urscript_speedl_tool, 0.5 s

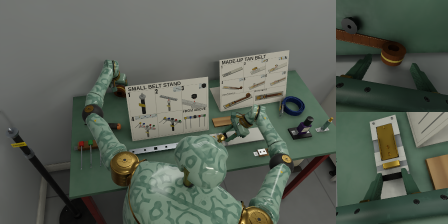R 336 1145 747, -56 82 -10, -19 -1 98, 41. L -257 1095 1045, 3 95 31, -99 -1 12, 86. Base. Camera 1188, 2 79 62, 100 -3 0

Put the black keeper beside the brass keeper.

speedl(in_tool([-0.005, 0.002, 0.011, 0.00, 0.00, 0.00]), a=5) # right
rq_move(183) # right
speedl(in_tool([0.000, 0.000, 0.000, 0.00, 0.00, 0.00]), a=5) # left
rq_move(55) # left
set_base([0.000, 0.000, 0.000])
